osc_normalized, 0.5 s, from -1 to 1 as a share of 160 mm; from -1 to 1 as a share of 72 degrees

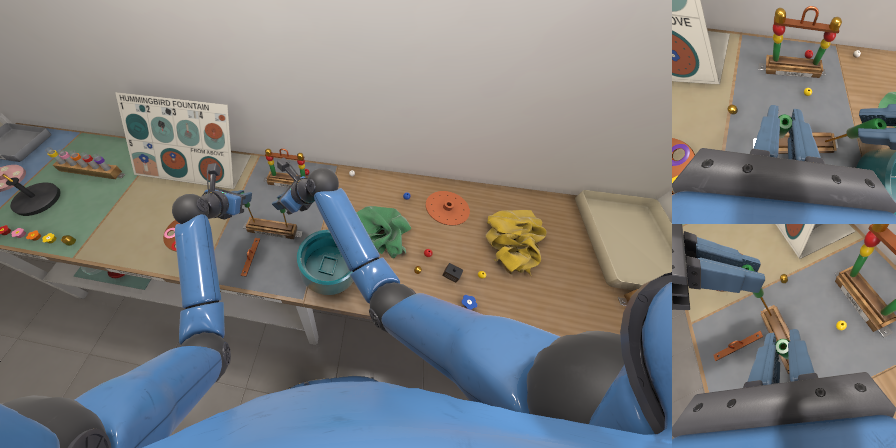R 645 103 168, 39 57 -72, 83 -56 0, 17. L 679 211 169, 70 -32 -64, -41 -91 0, 17. Base. Camera 101 -7 830, 56 -6 -83, -11 -99 0

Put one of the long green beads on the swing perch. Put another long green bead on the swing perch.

[-0.001, 0.004, -0.411, 0.000, 0.000, 0.000, 1.00, 0.003, 0.000, -0.415, 0.000, 0.000, 0.000, 1.00, 0.000, 0.000, 0.000]
